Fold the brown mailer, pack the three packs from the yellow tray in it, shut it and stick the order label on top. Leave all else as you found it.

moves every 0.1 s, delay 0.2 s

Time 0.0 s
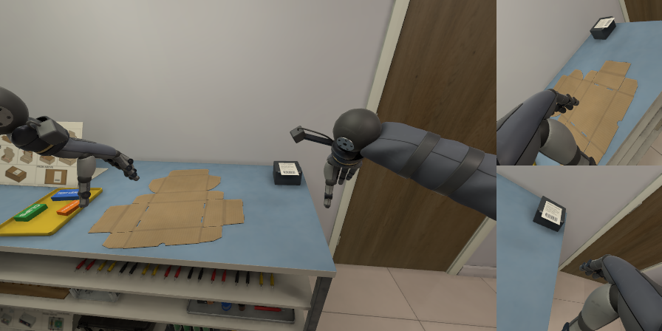C527 R556567358500600500541500591096t515488623i521606624m504606625r487607622l472604602e600536278 L423557346500600500459500409096t515512623i521394624m504394625r487393622l472396602e375563281 E524527

hold
R500498500 L500498500
R500495500e500495500 L500495500e500495500
R500489500e500489500 L500489500e500489499
R500484499e500484500 L500484499e500484499
R500480499e500481500 L500480499e500481500
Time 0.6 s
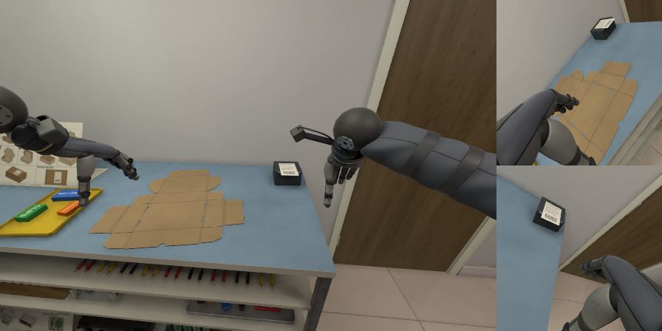C527 R556567358500600500541500591096t515488623i521606624m504606625r487607622l472604602e600537277 L423557346500600500459500409096t515512623i521394624m504394625r487393622l472396602e375564281 E524527

R500476500e500478500 L500476500e500478502
R500474500e499475500 L500474500e501476503
R500475500e499476500 L500475500e500477502
R500479500e500480500 L500479500e500479500
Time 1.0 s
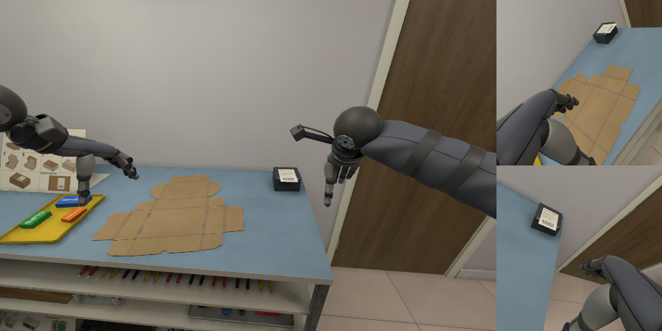C527 R556566358500600500541500591096t515488623i521606624m504606625r487607622l472604602e600537278 L422556346500600500459500409096t515512623i521394624m504394625r487393622l472396602e375564282 E524527

R500479500e500479500 L501479500e500479500
R500479500e500478500 L501478500e500478500
R500478499e500478500 L500477499e500478500
R500480499e501480500 L500479499e500479499
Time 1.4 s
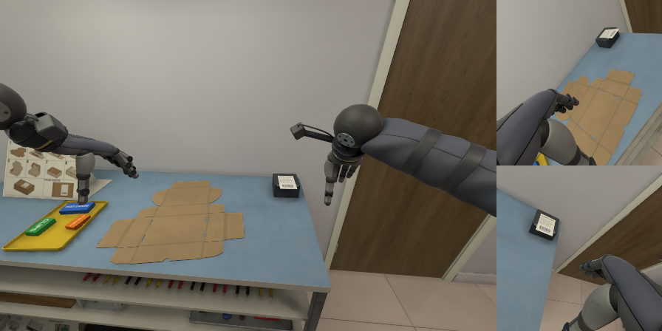C527 R556565358500600500541500591096t515488623i521606624m504606625r487607622l472604602e600537278 L423555346500600500459500409096t515512623i521394624m504394625r487393622l472396602e375564282 E524527

R501479500e501479500 L500480500e500479499
R501477500e500477500 L500477500e500477500
R500476500e500477500 L500476500e500477500
R500478500e500478500 L500478499e500478500
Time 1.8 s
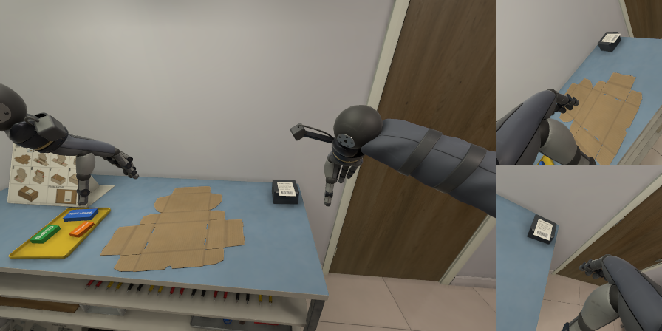C527 R556566358500600500541500591096t515488623i521606624m504606625r487607622l472604602e600537278 L423555346500600500459500409096t515512623i521394624m504394625r487393622l472396602e375564282 E524527

R500479500e500478500 L500479500e500479499
R500479500e500478500 L500478500e500478500
R500478500e500478500 L501478500e500478500
R500478499e500478500 L501478500e500478500
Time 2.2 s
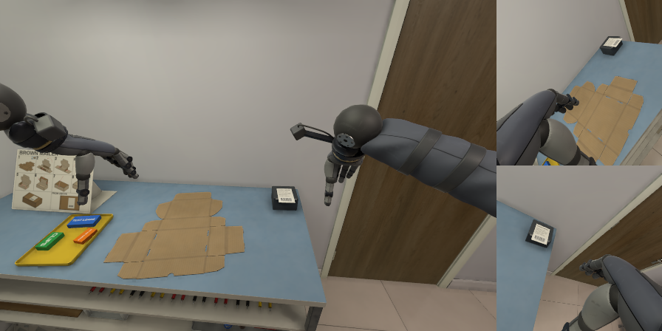C527 R556566358500600500541500591096t515488623i521606624m504606625r487607622l472604602e600537278 L422555346500600500459500409096t515512623i521394624m504394625r487393622l472396602e375564282 E524527

R500478499e500478500 L500478500e500478500
R500478500e500479500 L500478499e500479499
R500481500e501480500 L500481499e499480498
R500485500e501482500 L500485500e499482496
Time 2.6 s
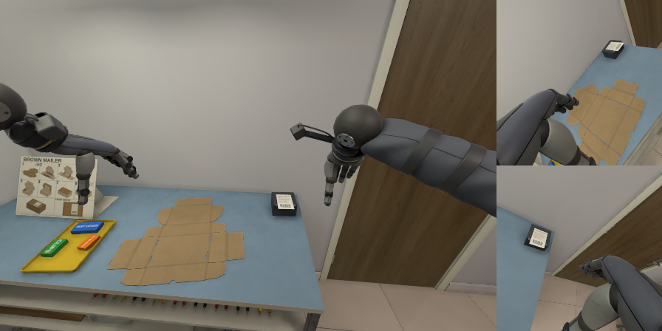C527 R556566358500600500541500591096t515488623i521606624m504606625r487607622l472604602e600537278 L423555346500600500459500409096t515512623i521394624m504394625r487393622l472396602e375564282 E524527

R501490500e501488500 L500490500e499488497
Re501493499 L500495500
R500499500
hold
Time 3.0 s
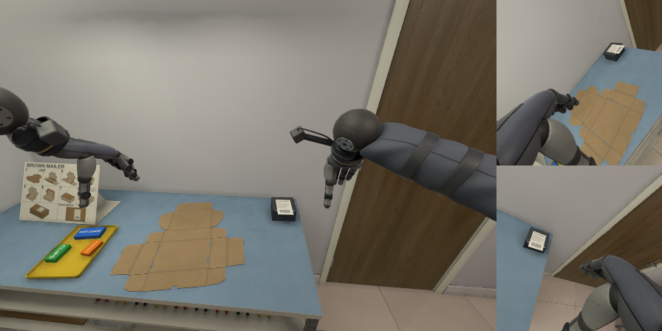C527 R556568358500600500541500591096t515488623i521606624m504606625r487607622l472604602e600537278 L423557346500600500459500409096t515512623i521394624m504394625r487393622l472396602e375564281 E524527

hold
hold
hold
B500500503
B500500509
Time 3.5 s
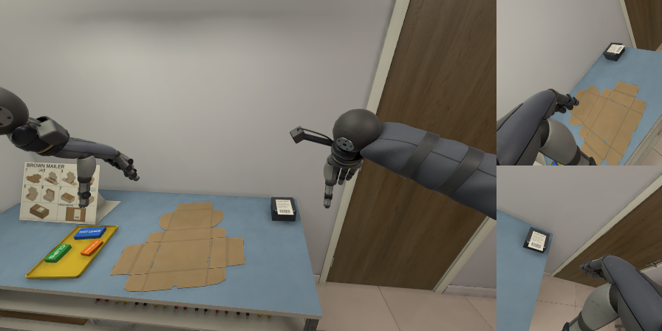C527 R556568358500600500541500591096t515488623i521606624m504606625r487607622l472604602e600536278 L423557346500600500459500409096t515512623i521394624m504394625r487393622l472396602e375563281 E524527

B500500518
B500500527
L498500499 B500500534
R498499500 B500500541
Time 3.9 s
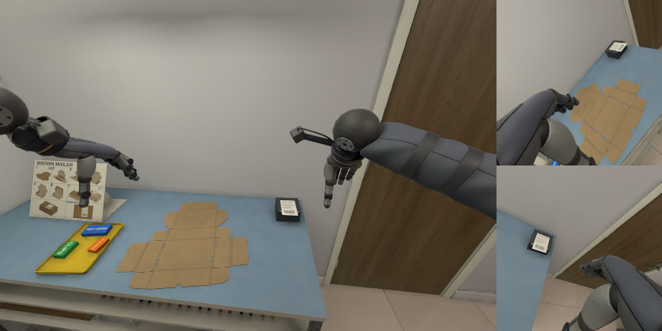C527 R556568358500600500541500591096t515488623i521606624m504606625r487607622l472604602e601536276 L422557346500600500459500409096t515512623i521394624m504394625r487393622l472396602e375563282 E524527

B500500548
B500500555
B500500560
L499500499 B500500565
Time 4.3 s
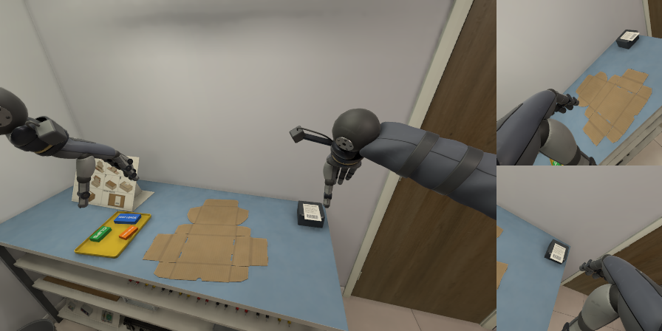C527 R556567359500600500541500591096t515488623i521606624m504606625r487607622l472604602e601536275 L422557346500600500459500409096t515512623i521394624m504394625r487393622l472396602e376564283 E524527

B500500570
R499500500 B500500575
B500500578
L499499499 B500500581
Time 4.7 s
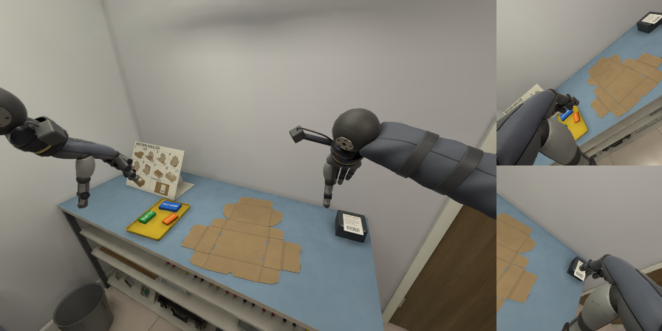C527 R556567359500600500541500591096t515488623i521606624m504606625r487607622l472604602e602536275 L422557346500600500459500409096t515512623i521394624m504394625r487393622l472396602e376564284 E524527

R500499499 B500500583
B500500584
B500500584
B500500584
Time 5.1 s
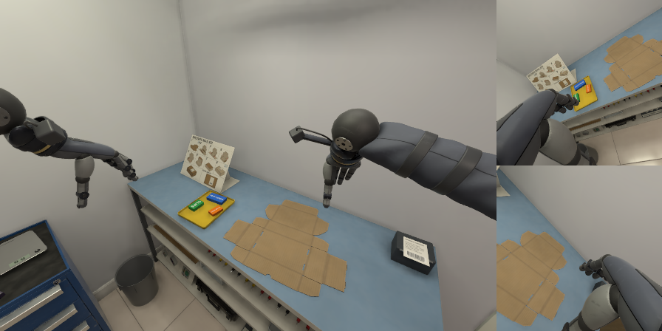C527 R556567359500600500541500591096t515488623i521606624m504606625r487607622l472604602e602536274 L422557345500600500459500409096t515512623i521394624m504394625r487393622l472396602e377564284 E524527

B500500583
B500500581
B500500578
B500500574
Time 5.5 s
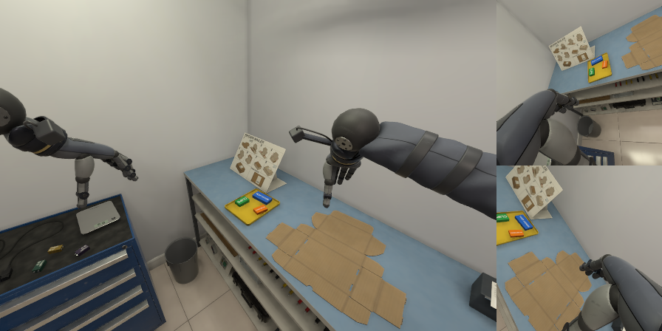C527 R556567359500600500541500591096t515488623i521606624m504606625r487607622l472604602e602536274 L422557345500600500459500409096t515512623i521394624m504394625r487393622l472396602e377564284 E524527

B500500570
L501500500 B500500565
B500500560
B500500554
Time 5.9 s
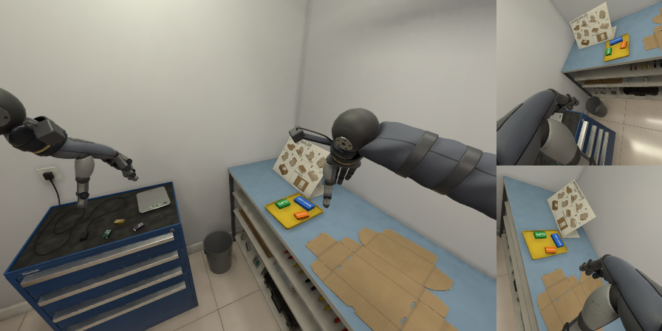C527 R556567359500600500541500591096t515488623i521606624m504606625r487607622l472604602e602536275 L422557346500600500459500409096t515512623i521394624m504394625r487393622l472396602e376564284 E524527

L501499500 B500500547
R501500499 B500500540
L502499500 B500500532
R502500499 B500500525
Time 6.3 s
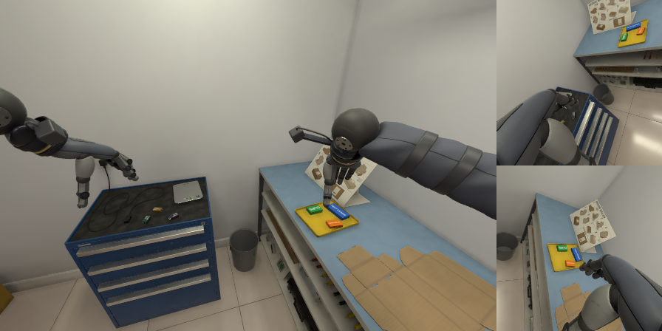C527 R556567359500600500541500591096t515488623i521606624m504606625r487607622l472604602e601536276 L422557346500600500459500409096t515512623i521394624m504394625r487393622l472396602e376564283 E524527

B500500517
R502500500 L502500500 B500500509
B503500503
B513500502
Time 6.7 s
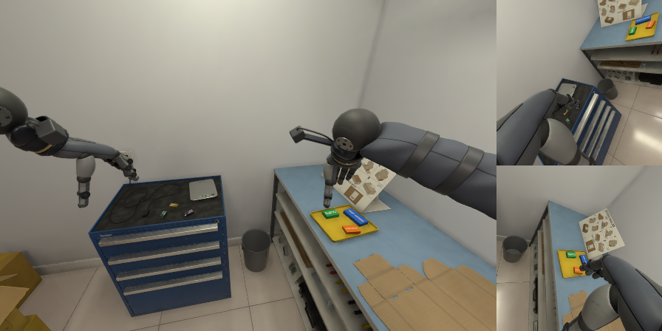C527 R556567358500600500541500591096t515488623i521606624m504606625r487607622l472604602e601536277 L422557346500600500459500409096t515512623i521394624m504394625r487393622l472396602e375564281 E524527

B527500504
B541500507
B551500509
B558501510
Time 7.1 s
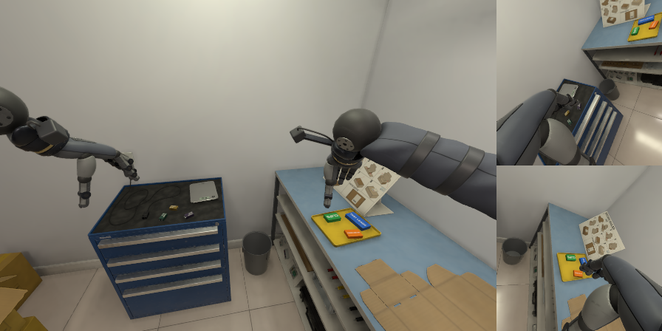C526 R556567359500600501541499591096t515488623i521606624m504606625r487607622l472604602e600536277 L423556346500600501459501409096t515512623i521394624m504394625r487393622l472396602e374564281 E524527

B561501511
B560501510
B555500508
B548500507
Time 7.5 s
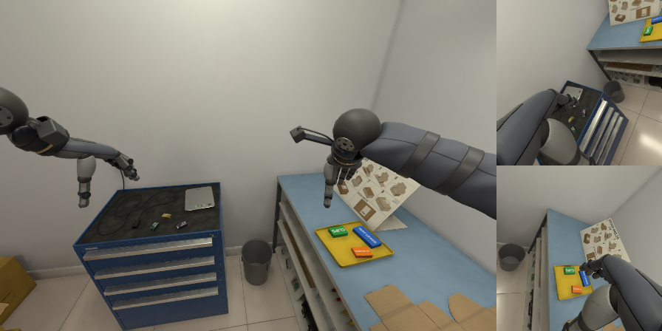C527 R556568358500600500541500591096t515488623i521606624m504606625r487607622l472604602e599536274 L423557346500600500459500409096t515512623i521394624m504394625r487393622l472396602e373563278 E524527

B537500506
B524500505
B510500502
B502500496
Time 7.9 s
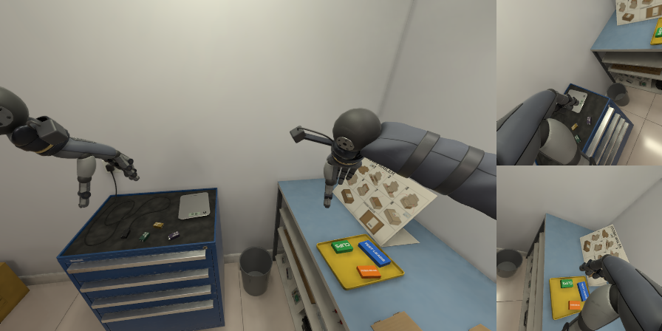C527 R556568358500600499541501591096t515488623i521606624m504606625r487607622l472604602e599536275 L422557346500600499459499409096t515512623i521394624m504394625r487393622l472396602e373563279 E524527

B499500488
B499500478
R503502501 B500500469
R504502502 B500500460
